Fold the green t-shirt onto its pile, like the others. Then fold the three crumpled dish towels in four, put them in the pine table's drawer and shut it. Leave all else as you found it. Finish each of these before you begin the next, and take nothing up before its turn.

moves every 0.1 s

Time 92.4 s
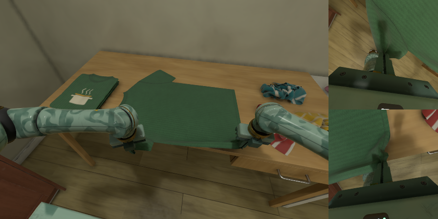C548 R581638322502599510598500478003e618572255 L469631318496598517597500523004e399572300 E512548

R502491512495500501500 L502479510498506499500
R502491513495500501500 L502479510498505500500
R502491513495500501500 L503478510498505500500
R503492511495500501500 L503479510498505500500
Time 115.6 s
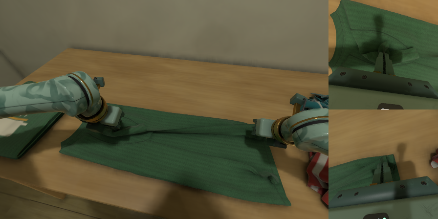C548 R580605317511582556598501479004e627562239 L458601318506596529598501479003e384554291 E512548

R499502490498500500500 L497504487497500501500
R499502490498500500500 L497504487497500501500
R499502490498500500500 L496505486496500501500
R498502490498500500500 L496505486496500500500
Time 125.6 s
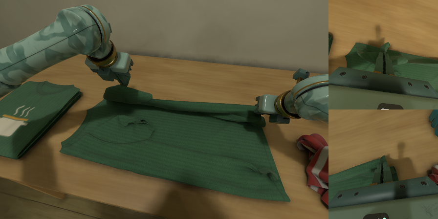C548 R582595330512581558598501479004e624560247 L466577348509589544598501479003e396550302 E512548

R498506489509500497500 L494519472501500499500
R499508489509500498500 L493523474501500500500
R499508489509500498500 L494525475501500500500
R498508489508500498500 L494524475501500500500
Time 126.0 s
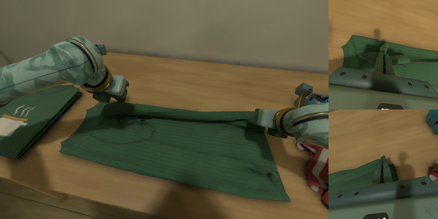C548 R581598325514572568598500479004e627562240 L463587337510588546598500479003e389553296 E512548

R499508490507500498500 L494523476501500500500
R499508490506500499500 L494523477502500500500
R500508490505500499500 L494523477
R499508490504500499500 L495522479501500500500
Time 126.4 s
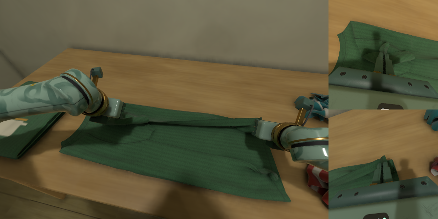C548 R581601321515567573598501479004e628565235 L461595328510587548598501479003e384558290 E512548

R499505494503500499500 L496514487501500500500
hold
L500500499
hold
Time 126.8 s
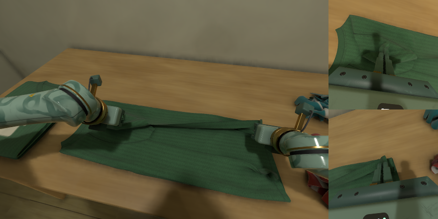C548 R581602320516564575598501479004e628566233 L460599325510587549598501479003e383559288 E512548

hold
hold
hold
hold
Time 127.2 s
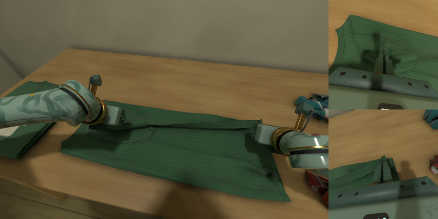C548 R581602320516565575598501479004e628566233 L460599325510587549598501479003e383559288 E512548

hold
R500500494 L499501498
R500499490 L499503497
R499499489 L499503496
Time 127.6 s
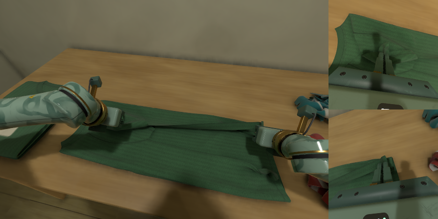C548 R581602318516564575598501479004e628565232 L460600325510587549598501479003e383559288 E512548

R499500492500500500510 L500501497500500500505
R500500496500500500505
R500500498500500500515 L500500499500500500518
hold
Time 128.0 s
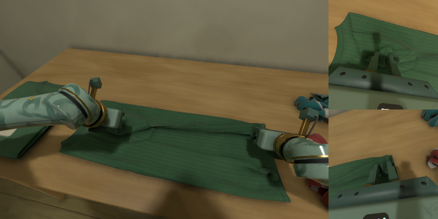C548 R580602316516564575598501479025e629565230 L460600324510587549598501479025e382559288 E512548

hold
R500499500
R500499500500500500514 L500500500500500500514
hold
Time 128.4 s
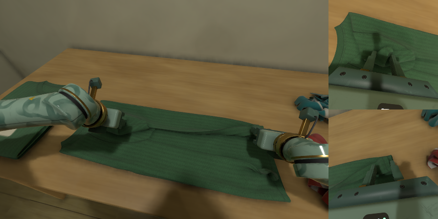C548 R580602316516564575598501479039e629565230 L460600324510587549598501479039e382559288 E512548

hold
R499499498499500500500 L500499499
R499499496498500500500 L500498498498500500500
R498498491495500501500 L499496495495500501500
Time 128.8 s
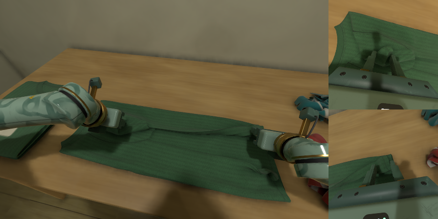C548 R580602315516566573598500479039e629565230 L460600323510588547598500479039e382559288 E512548

R497497485491500502500 L500494493492500501500
R496495480489500502500 L500492491490500502500
R495494478488500503500 L501491491490500502500
R495493479487500503500 L502491493490500502500
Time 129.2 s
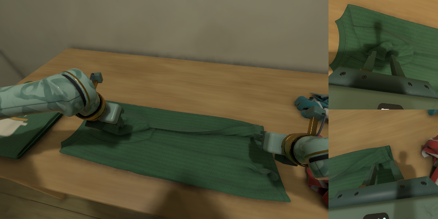C548 R578600307513578562598501479039e630562230 L460597320507594534598500479039e384556291 E512548

R495493480487500503500 L504491496491500502500
R493492482487500502500 L508490499492500502500
R491491483488500502500 L512489502493500501500
R488489483487500503500 L518488505494500501500
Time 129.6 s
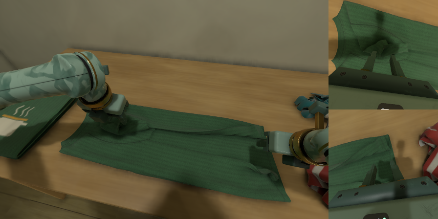C548 R575597299510588547598500479039e630558234 L464593320505597523598500479039e389553296 E512548

R486488483487500503500 L523488507494500501500
R483487484486500503500 L528487510494500501500
R480485484486500503500 L531487512494500501500
R478483484486500503500 L535486515495500501500
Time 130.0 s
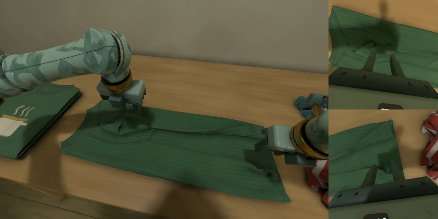C548 R568591292506595529598500479039e628553242 L476587325503599514598500479039e402548306 E512548

R476482484485500503500 L539485517496500501500
R475481484485500504500 L541484519496500501500e546490518
R477482485486500503500 L540485518496500500500
R485488490491500502500 L526490511
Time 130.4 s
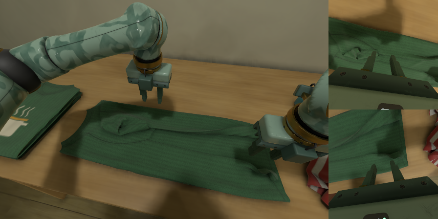C548 R558584286502599510598500480039e624544253 L493582332501600508598501479039e421544314 E512548

hold
hold
hold
B500499500
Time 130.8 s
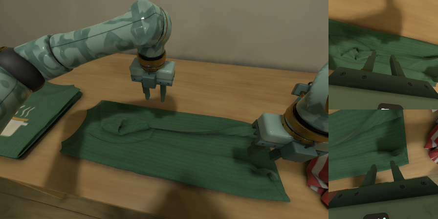C548 R558583286501600509598500479039e623543255 L493581333502600508598500479039e423543314 E512548

B500493500
B500481501
B501468501
B501457501
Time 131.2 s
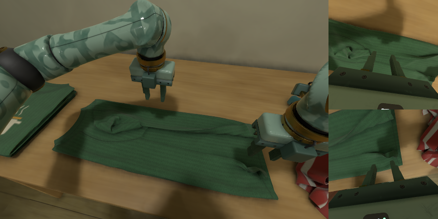C548 R558583286502600509598500479039e624543255 L494581333502600508598500479039e423543314 E512548

B501450502
B500446502
B500446502
B501451502
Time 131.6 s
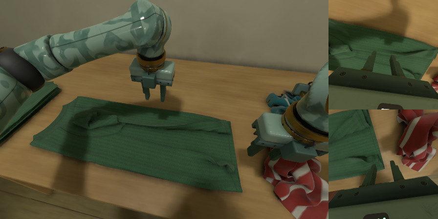C548 R558583286501600509598501479039e620543255 L493581333502600508598500479039e420543315 E512548

B501459502
B500469501
B500482500
hold
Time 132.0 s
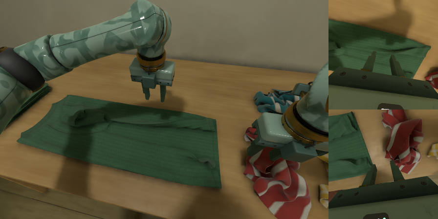C548 R558584286501600509598501479039e622543255 L493581333501600509598501479039e422543315 E512548

hold
hold
hold
hold
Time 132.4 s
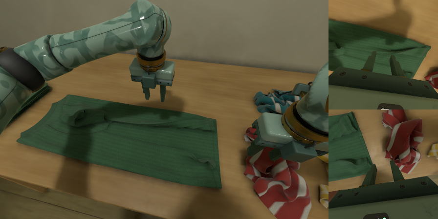C548 R558583286501600509598501479039e623543255 L493581333502600508598500479039e423543314 E512548

hold
hold
hold
hold
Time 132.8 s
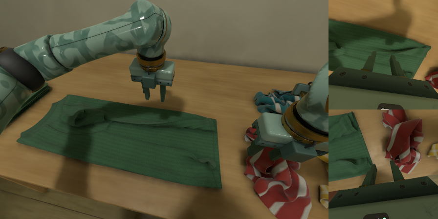C548 R558583286501600509598500479039e623543255 L493581333502600508598500479039e423543314 E512548

R492503497499500501500 L520504498499500501500
R485506495498500502503 L540509496498500501503
R483508495498500502500 L549512495498500501500
R483508495498500502500 L547513495499500501500e547508501
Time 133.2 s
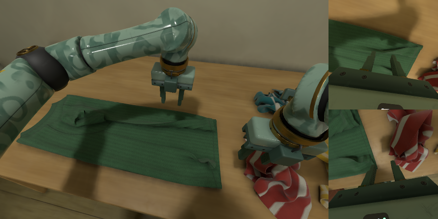C548 R552586284499600506598502479042e620544258 L509585331500600506598501479042e436543316 E512548

R483509495 L544513494499500501500e547509498
R484510495499500502500 L542512494499501501500e545508496
R485510495498500502500 L540512495499501501500e542507493
R486510496498501502500 L537513496499500501500e540507491
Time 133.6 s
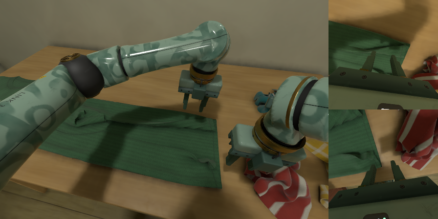C548 R545591282497600503598503479042e617547263 L526591329497600503598503478042e455547314 E512548

R487510496499501502500 L534512496499500501500
R489510496499500502500 L531512496500500501500
R490510497 L527512497500500501500
R491511497499500501500 L523513497500501501500
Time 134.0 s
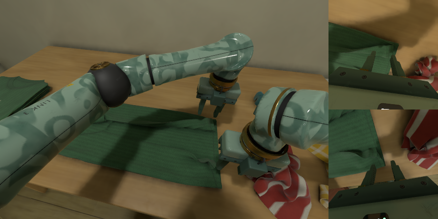C548 R541595281495600502598505478042e614551265 L539596328495600501598505479042e470548309 E512548

R492512497 L519513497500501501500
R494512498500500502500 L516512497
R495512498 L511512498501500501500
R497512498e498515497 L507512499
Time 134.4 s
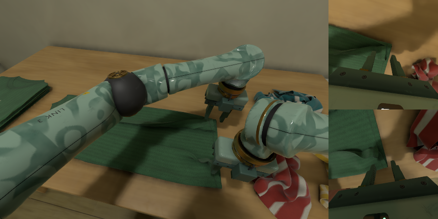C548 R538601281493600501597507478042e612556265 L545602327493600501597507478042e479551304 E512548

R497512498 L505512499501500501500
R498513499500500501500 L504512499
R499514499 L503512499500500501500
R499515499501500501500 L502512499500500502500
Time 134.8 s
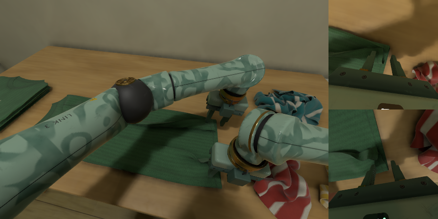C548 R538607280492600501597508478042e612561264 L546607327491600501597509478042e482553302 E512548

R499515499 L501512499
R499514499 L500511499501500501500
R499508499 L500507500
hold
